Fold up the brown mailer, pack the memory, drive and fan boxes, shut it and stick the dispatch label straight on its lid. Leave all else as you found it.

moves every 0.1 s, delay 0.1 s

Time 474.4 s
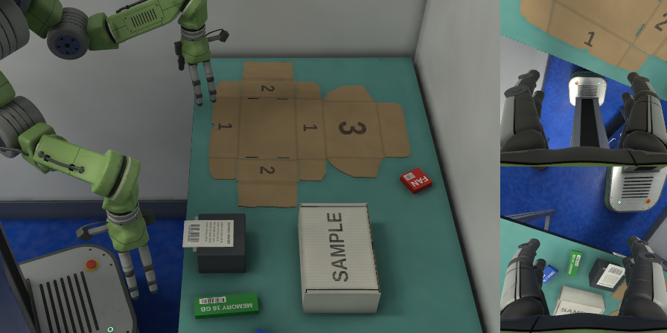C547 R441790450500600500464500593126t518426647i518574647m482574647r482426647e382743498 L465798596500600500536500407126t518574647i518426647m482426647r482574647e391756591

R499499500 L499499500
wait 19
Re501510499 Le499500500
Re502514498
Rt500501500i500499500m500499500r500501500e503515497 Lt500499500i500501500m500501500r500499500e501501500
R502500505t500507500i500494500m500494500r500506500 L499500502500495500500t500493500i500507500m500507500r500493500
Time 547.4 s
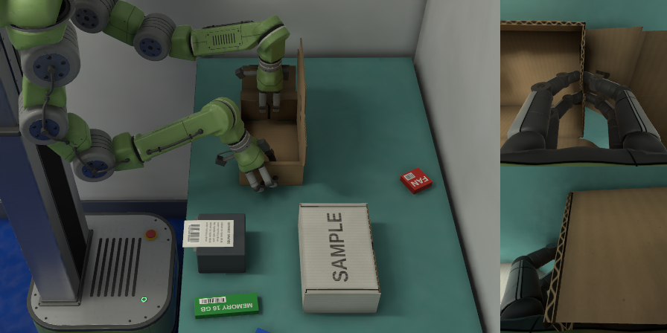C547 R513838546551586497503502600011t518484628i518511627m482509627r482485627e408798529 L513829605501600503502497600000t518503644i518489646m482494645r482507645e438780618

R499520497i500502501
Rt500499500m500499500r500502500
Ri500502500r500501500
hold
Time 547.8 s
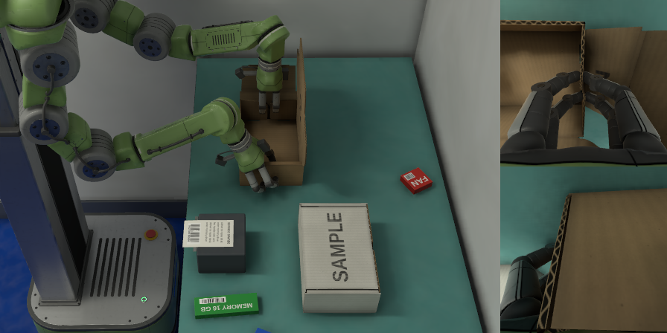C547 R513839546550587497503502600014t518483628i518513628m482508628r482484628e409798530 L512829605500600503502497600000t518503644i518489646m482494645r482507645e438780618

Ri500501500r500502500
Rt500504500i500497500m500496500r500506500
L502501498501500500500
hold
R499516497t500504499i500498500m500496499r500506499
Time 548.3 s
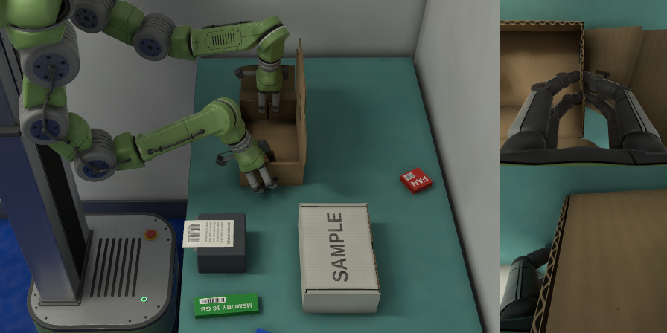C547 R513839546550587497503502600011t518484629i518511628m482508628r482485629e409798530 L512829605500600503502497600000t518503644i518489646m482494645r482507645e438780618

R499509497i500498499m500495498r500507498 L502502499
R499501497t500504499
R499498497
R499498498t500504498i500499500
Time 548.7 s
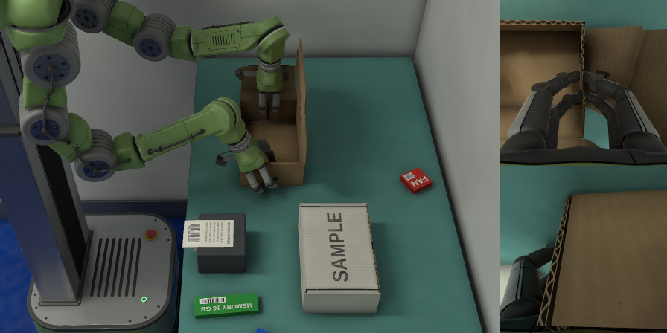C547 R513838546549587497503502600008t518485630i518509627m482507629r482486629e408798529 L513829605500600503502497600000t518503644i518489646m482494645r482507645e438780618

R499501499m500495497
R499505499r500506497 L499501500
R499508499
R499512499
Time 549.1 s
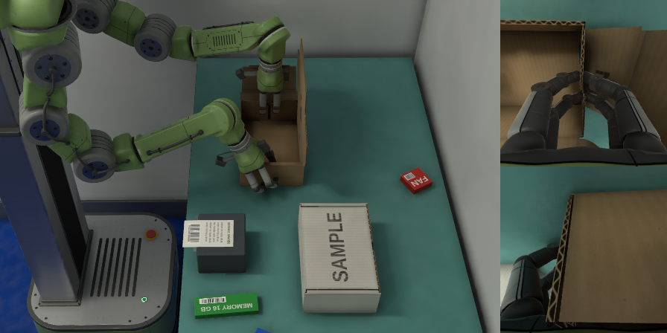C547 R513838545550587498502501600007t518486630i518509627m482507629r482486630e408798529 L513829605500600503502497600000t518503644i518489646m482494645r482507645e438780618

R499514499
R499517499
R499518499
R499519499
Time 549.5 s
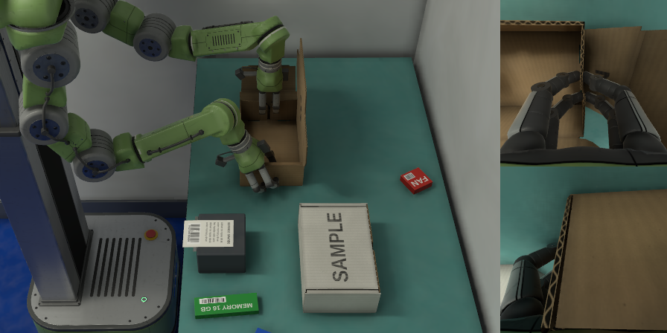C547 R513839546550587497502502600007t518485629i518509627m482507629r482486629e409798529 L512829605501600503502497600000t518503644i518489646m482494645r482507645e438780618

hold
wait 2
R499513498t500502500m500497499r500503499 L501502494t500521501i500490498m500480500r500518500
R499508498t500500501m500499500r500501500 L501500489t500517499i500503493m500498495r500501495
R499507499t500499500i500501500m500501500r500499500 L501491490t500503495i500516487m500513488r500486488
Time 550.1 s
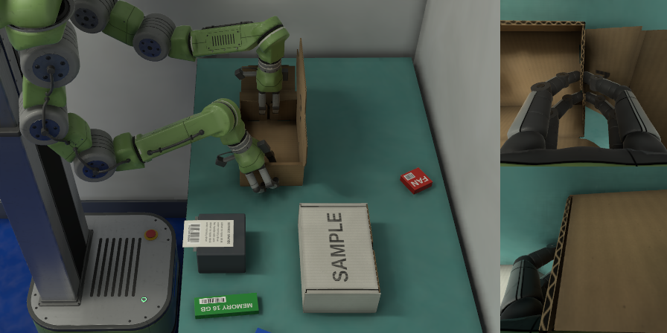C547 R513839545549587498502502600007t518485629i518509627m482507629r482486629e409798529 L512829604500600503502497600007t518511644i518488644m482489644r482512644e438780617

Rt500498500i500502500m500502500r500498500 L501480493t500492492i500518485m500519484r500481484
Rt500497499i500503500m500503500r500498500 L500471496499500497500t500516497i500480491m500480490r500519490
Rt500497499i500504500m500503500r500498500 L499464499498500494500t500521489i500468494m500471489r500529489
L499455504498500491500t500521490i500467496m500469492r500532491
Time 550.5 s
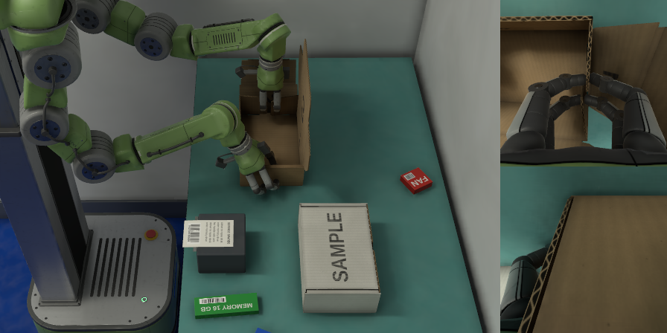C547 R513839545550586499501500600011t518483629i518509625m482510629r482483629e407798529 L513820601503600503502497600017t518522639i518488632m482486632r482514632e438776617

Rt500500501i500505503 L499452512497499490500t500506493i500485499m500486499r500514498
Rt500501501i500506504 L500462530498499491500t500498498i500497501m500498502r500502502
Rt500501500 L500479547499500493500t500497501r500496503
Ri500507504 L501493555496500495500
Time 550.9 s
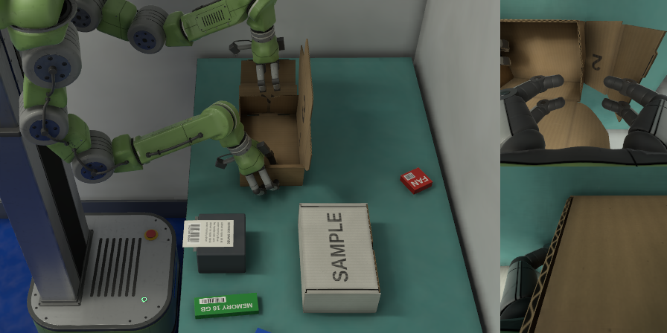C547 R513839545551586499501500600012t518482630i518510625m482511629r482482629e407798529 L513803610517599500501500600049t518532630i518467630m482466630r482535629e433774622

Rr500501500 L501500555492500497500t500501502i500501500r500498501
Ri500507505r500502500 L500504553490500497500t500501500
Ri500508505 L500507548489500497500
L500516534488499498500t500500499
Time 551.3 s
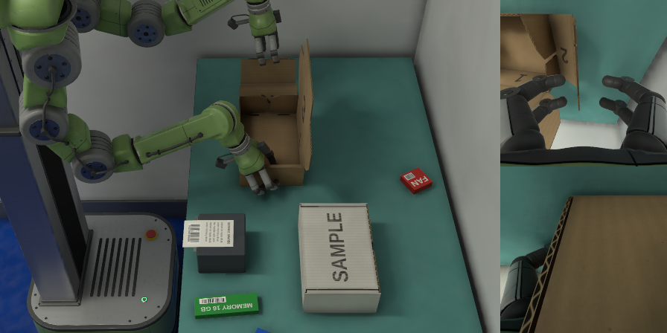C547 R513839545551586499501500600012t518482629i518510625m482511629r482483629e407798529 L514803632522597487501513599048t518532631i518468631m482467630r482532631e431777632

Ri500509505r500502499 L500525518488499500500
Ri500509506 L499530504489500501500
Rr500502499 L499530493489500501500
Ri500510506 L499526482491500501500
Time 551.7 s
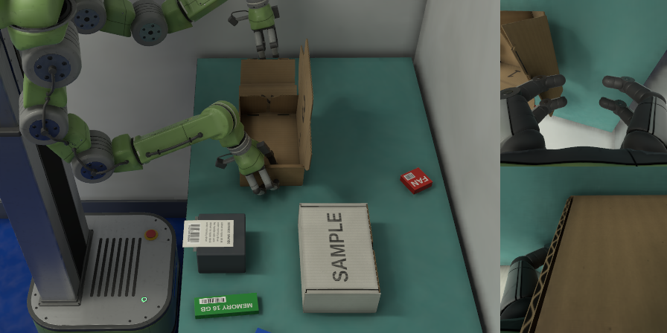C547 R513839545551586499501501600013t518482629i518511625m482511629r482483629e407798529 L514814638522593471501530595048t518532631i518468631m482468630r482532631e430783636

Rr500503499 L499520473492501502500
Ri500510507 L499509467492503505500
Ri500510507 L499501465492504508500
Ri500511507 L499501465491504509500
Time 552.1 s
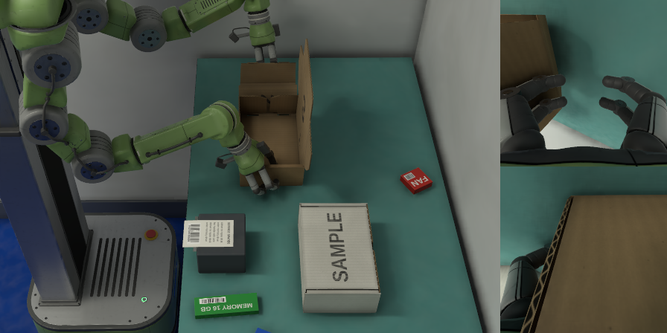C547 R513839545551586499502501600013t518482629i518511626m482511629r482484629e407798529 L513820627516590459501542591048t518532631i518468631m482468630r482532631e432784634

Ri500511507 L499505466490504508500
L499507471491503506500
Ri500511508 L499508476494502504500
R498505499i500511507 L499508478
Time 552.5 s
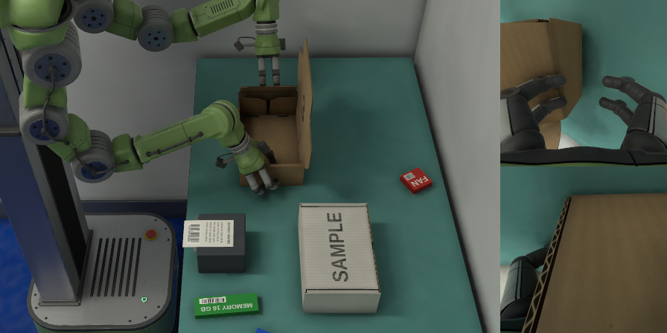C547 R513839546551586498502501600014t518482629i518512626m482511629r482484629e407798529 L513822614504585447501553585048t518532631i518468630m482468630r482532631e436784633

Ri500511507r500503498 L499507477502500499500
L499504475507498496500i500497502
L498503475512496493500i500491504m500495503
Rr500506497 L498504479515496491500i500488506m500493504
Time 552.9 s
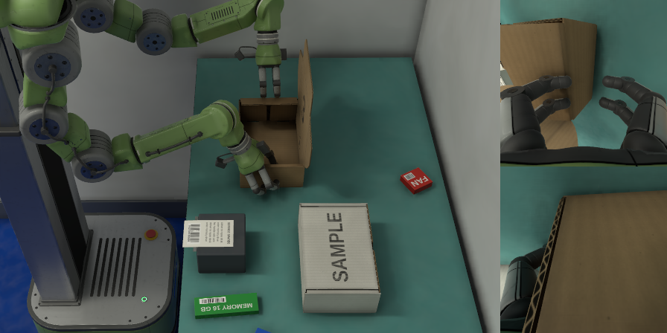C547 R513839545551586498502501600019t518480630i518515629m482511629r482481630e407798529 L513823606508587451501549587038t518532631i518478625m482472628r482532631e433786629

Ri500507504r500507497 L498506484516496490500i500484509
Rt500503499i500506504 L499505492517496489500i500488506m500499500
Rr500507497 L499504497517496488500i500494503m500501499
Ri500505504 L499505498516497488500i500498502
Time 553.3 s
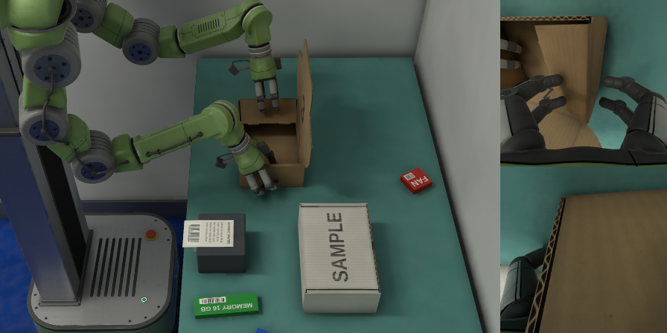C547 R513839545551586498502501600019t518481629i518516629m482511629r482482630e407798529 L513825601522593472502528596055t518532631i518462633m482467631r482532631e425789624

Rt500503499i500504503r500507496 L499505499516498488500i500501501m500501500
Ri500503503 L500505499515498489500i500503500
Rr500508496 L500505499513498491500i500505499
Ri500502503 L500503500508499494500i500506498
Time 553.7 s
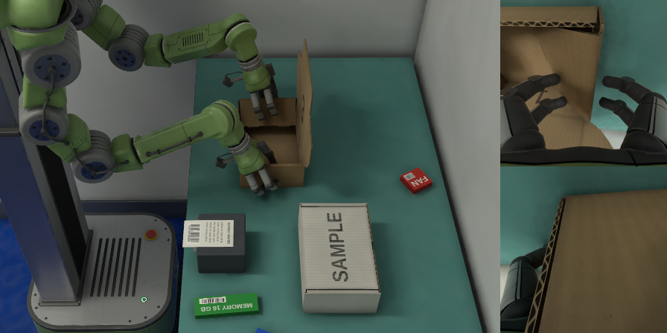C547 R513839545551586498502501600019t518481630i518516629m482511629r482483629e407798529 L513827601536593491501509600055t518532631i518461633m482468631r482532631e419791622

Rt500503498i500501502r500508496 Li500506498
Li500507498
Rt500504498i500500502
Ri500499501r500508495 L499501501t500498500i500505500m500503500r500497500
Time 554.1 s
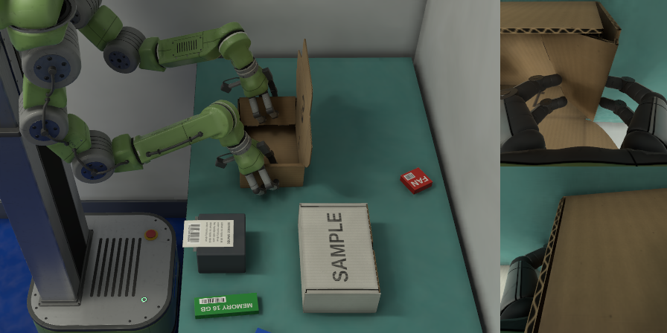C547 R513839545551586498502501600019t518481629i518516629m482511629r482483629e407798529 L514828601541591498501502600053t518532631i518463632m482468631r482532631e417792621

L497504501501499499500t500496500i500504500m500505500r500495500
Ri500498501r500509495 L495507500502498497500t500496500i500503500m500505500r500495500
L496508501502498497500i500502500m500505500r500495500
Ri500497501 L498508503501499497500t500494500m500505500r500495500
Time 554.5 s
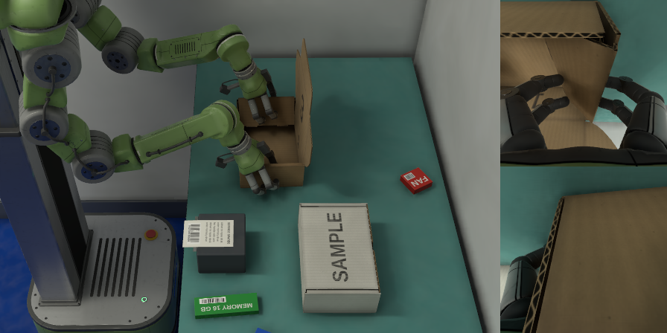C547 R513839545551586498502501600018t518482629i518515628m482511629r482484629e407798529 L513830601543590500499501600046t518528631i518466631m482472631r482527631e414793622

Ri500497500 L499507504500500496500m500505500r500495500
Ri500497500 L499507504500500496500m500505500r500495500
Ri500497500 L499507503500500497500m500505500r500495500
L499507503500500497500t500499500m500505500r500495500
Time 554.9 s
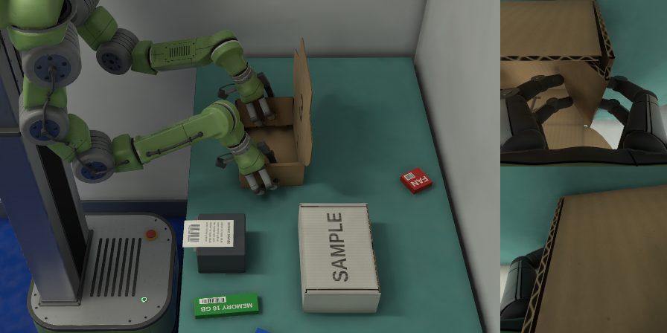C547 R513839545551586498502501600015t518482629i518513628m482511629r482485628e407798529 L512833602547588501498500600041t518523631i518466632m482478631r482522631e410795623

Ri500498500r500506496 L499506503500500496500t500499500m500500501r500495500
L500506504500500496500t500498500m500499500r500495500
L500506504t500497500r500495500
Rr500505497 L499506504r500495500
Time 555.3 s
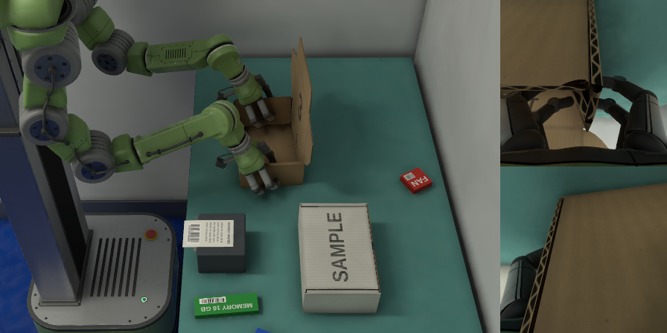C547 R513839545551586498502501600013t518483629i518512628m482511629r482486628e407798529 L513835604552586500498501600039t518521631i518466632m482476631r482516631e407796624

Rt500502499 L499505503t500497500m500501499r500495500
Rr500504497 L499505503
Ri500500499 L499507502t500498500m500501500r500501500
L499510502t500498500m500501500r500501500
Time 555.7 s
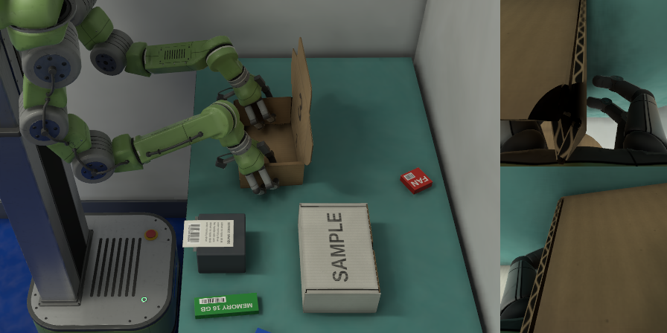C547 R513839545551586498502501600013t518483629i518512627m482511629r482486628e407798529 L513836605552585500498501600036t518518631i518466632m482474631r482511631e407796624

Ri500501500 L499511501m500501500
Rt500501499r500503498 L499512501t500498500m500501500
L499514501
L499517501
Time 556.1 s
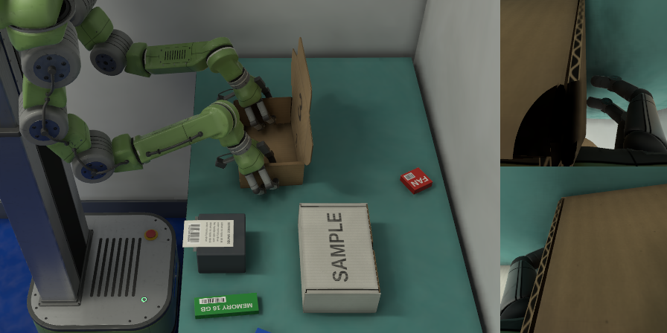C547 R513839545551586498502501600014t518482629i518512627m482511629r482485628e408798529 L513837605551586500498501600034t518516631i518466632m482473631r482513631e407796624

Rr500503498 L499519501t500499500
L499521502
L500522502
Rr500503499 L500521500t500499500i500501501
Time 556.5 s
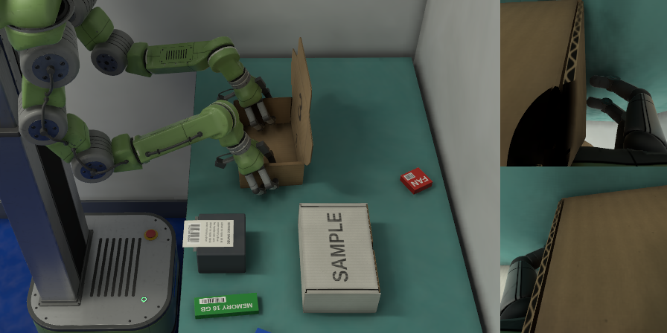C547 R513839545551586498502501600014t518482629i518512627m482511629r482485628e408798529 L513839605550587498499503600033t518515631i518466630m482474631r482513631e408796624

L499520500
Rr500503499
Rt500502500 Lt500503500i500504501m500503499r500498499
Rr500502499 L498519501505498498500t500501499i500508500m500506498r500495498
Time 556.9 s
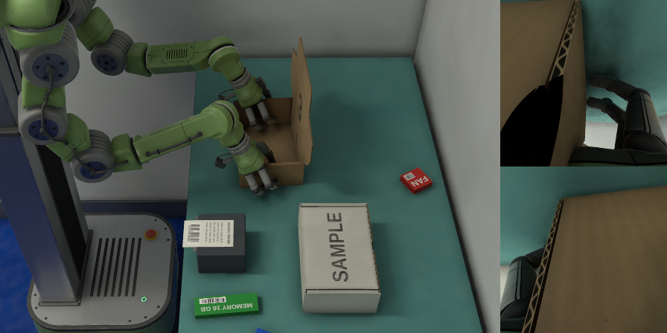C547 R513839545551586498502501600014t518482629i518513627m482511629r482485629e408798529 L513839605550586496500504600032t518514631i518466629m482474631r482513631e408797624

Lt500499498i500511499m500509497r500492496
Lt500497498i500511499m500508497r500493496
Rt500501499 L499518500m500507497
Li500506500r500494497
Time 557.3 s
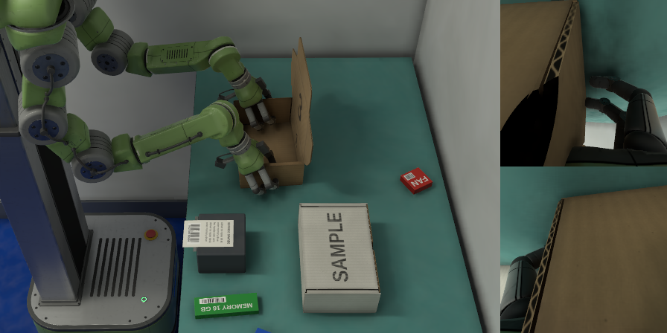C547 R513839545551586498502501600014t518482629i518513627m482511629r482484629e408798529 L513839605550587497500504600025t518514629i518473628m482478630r482509629e408797624

hold
hold
hold
hold
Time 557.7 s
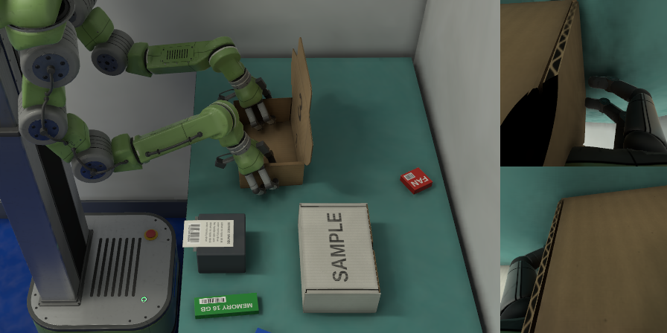C547 R513839545551586498502501600015t518482629i518513627m482511629r482484629e408798529 L513839605550587497500504600023t518513628i518474627m482479629r482509629e408797624

Rt500502499
hold
hold
Rr500502499
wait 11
Rr500501500
hold
hold
hold
hold
hold
hold
Rr500502499
hold
Rt501503499
hold
hold
hold
hold
Rt499502499
hold
hold
hold
hold
hold
hold
hold
hold
hold
Rr500501499
hold
hold
hold
hold
hold
hold
hold
hold
Rr500502500
hold
hold
hold
hold
hold
Rt500501499
hold
Rr500502499
hold
L499514499t500499499i500505500m500506497r500494497
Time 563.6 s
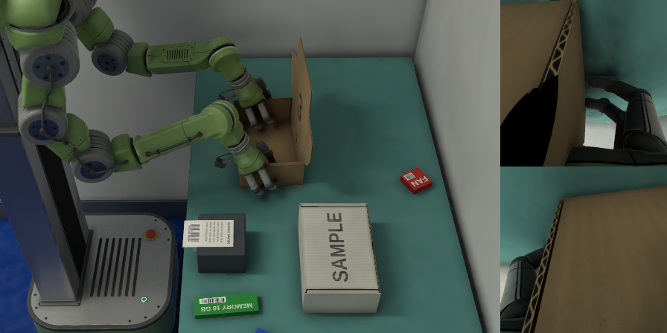C547 R513839546551586498502501600015t518482629i518513627m482511629r482484629e407798529 L513839605550587497500504600023t518513628i518474627m482479629r482509629e408797624

L499506499
Rt500502500 L497499499
L495495499
Rr500501499 L493493499503497497500
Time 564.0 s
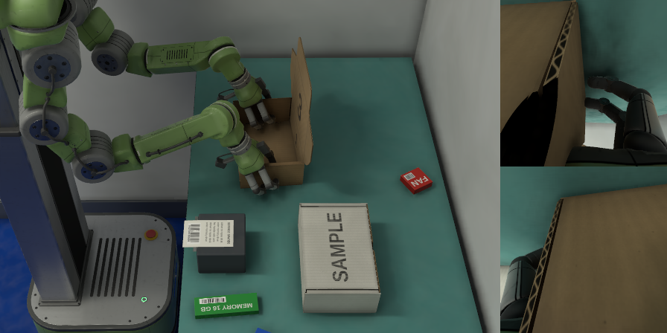C547 R513839546551586498502501600014t518482629i518513627m482511629r482485629e407798529 L512839605549587499499502600021t518512628i518475629m482480629r482509629e407797624

L492495498502495497500i500504499r500494496
L493498498502495497500
Rr500500501 L496500498501497498500
Rr500499501 Lm500504498
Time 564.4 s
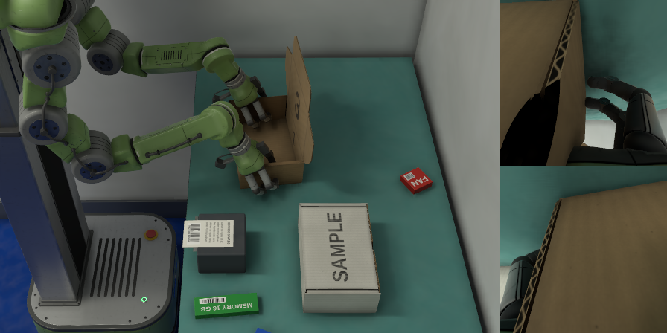C547 R513840546551586499501500600014t518483629i518513626m482511629r482485628e407798529 L509837605550586502494501600020t518512627i518476629m482481629r482509630e404797625

Ri500501502
hold
Rt499500500
Rt499500500
Rt500499500
Rt501500500i500501503
hold
hold
Ri500502503
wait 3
Ri500503504
hold
Lt500499500i500505498m500506497r500492495
Lt500496498i500510496m500511495r500487492
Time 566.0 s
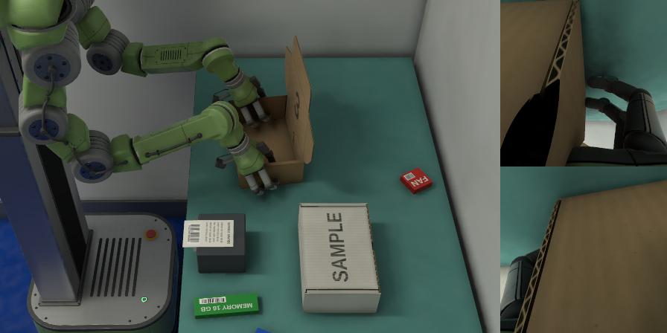C547 R513839546551586500501500600014t519482629i518512627m482511629r482484629e407798529 L509838605550586502494502600019t518512627i518476629m482481629r482509630e404797625

Lr500487492
Rt499500500 Lt500494498i500512495m500513494r500484490
Ri500504504 Li500510496
L499501497
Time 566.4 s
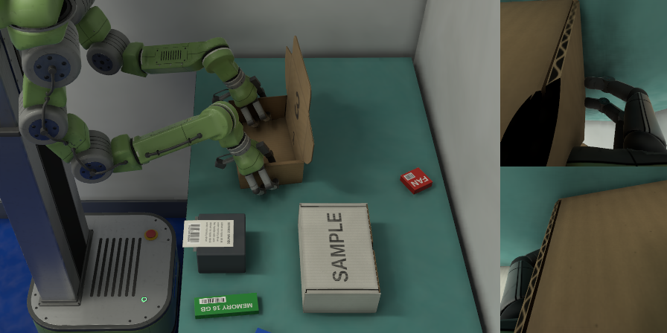C547 R513839546551586500501500600014t518482629i518512627m482511629r482484629e407798529 L509838606550586502494501600010t518507626i518481628m482484629r482508630e405797625

L499503497
L499505497
Rt500501500 L500506497t500499500i500507496m500510495r500485491
L500507497i500506497m500509495r500487492
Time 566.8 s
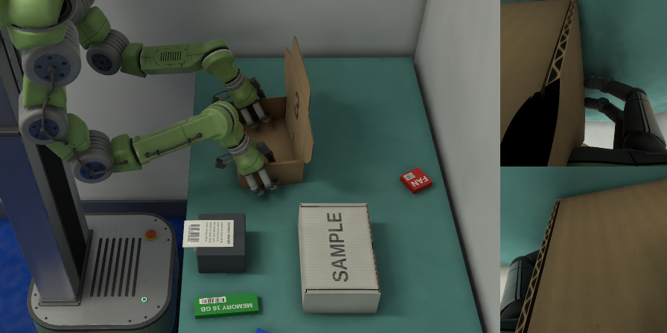C547 R513840546551586499501500600014t518482629i518512627m482511629r482484629e407798529 L509839606551586502494502600009t518506626i518481628m482484629r482508630e404797625

Ri500505505 L500510497t500500501m500508496r500487493
L500512497t500501501i500504498m500507496r500488493
Rt501501500i500506504 L500514497m500507497r500489494
Rt501501499 L500515497i500503498m500506497
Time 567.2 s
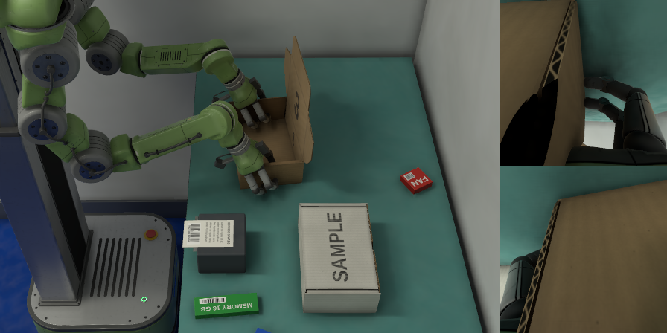C547 R513839546552586499501500600014t518482630i518512628m482511629r482484629e407798529 L509839606551586501494502600009t518507627i518481628m482484628r482508629e404797625

L499516497i500503499r500489495
L499516497503499499500
Li500504499r500488494
Ri500507503
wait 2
R500507499 L500507497r500490495
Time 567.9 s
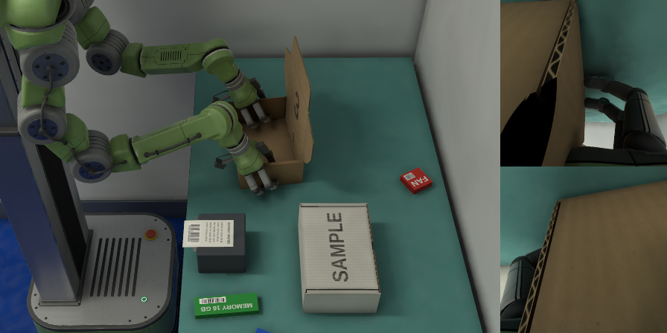C547 R513839545552586499501500600015t519482629i518513627m482511629r482484629e407798529 L509839606551586500494503600010t518507627i518481627m482484628r482508629e405797625

R500508499 L500499497t500503502i500503501m500504500r500496498
R500509499 L500494497t500507503i500503502m500501501r500504500
R500510499 L500490497t500508503i500503502m500500502r500508501
L497492497r500508501
